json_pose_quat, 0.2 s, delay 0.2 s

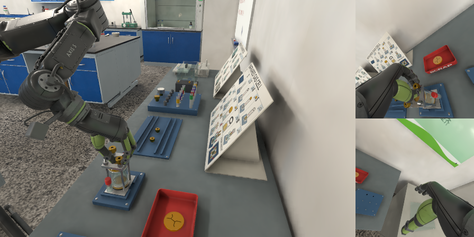R 501 -150 423, 0 0 -100, 100 0 0, 96, tips 15 -12 123, 21 106 124, 4 106 125, -13 107 122, -28 104 102. L 484 240 135, 1 14 -99, -83 -55 -8, 10, tips 14 -34 124, 23 -59 125, 6 -60 125, -10 -43 56, -22 -42 51. Base. Camera 787 -55 467, -38 79 -48, 90 44 1
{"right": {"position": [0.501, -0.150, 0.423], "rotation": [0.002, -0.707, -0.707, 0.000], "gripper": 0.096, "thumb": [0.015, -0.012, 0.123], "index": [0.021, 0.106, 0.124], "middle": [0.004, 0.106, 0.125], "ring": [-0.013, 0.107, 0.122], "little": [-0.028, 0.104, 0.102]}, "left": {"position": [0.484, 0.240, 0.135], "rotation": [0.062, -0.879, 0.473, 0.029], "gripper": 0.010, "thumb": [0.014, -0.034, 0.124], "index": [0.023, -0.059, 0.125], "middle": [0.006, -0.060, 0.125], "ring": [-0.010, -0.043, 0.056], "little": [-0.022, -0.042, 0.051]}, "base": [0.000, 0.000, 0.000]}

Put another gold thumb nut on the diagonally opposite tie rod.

{"right": {"position": [0.501, -0.148, 0.423], "rotation": [0.002, -0.707, -0.707, 0.001]}, "left": {"position": [0.484, 0.244, 0.133], "rotation": [0.068, -0.606, 0.792, -0.001], "gripper": 0.000, "thumb": [0.016, -0.051, 0.118], "index": [0.022, -0.052, 0.122], "middle": [0.005, -0.052, 0.121], "little": [-0.021, -0.042, 0.051]}}
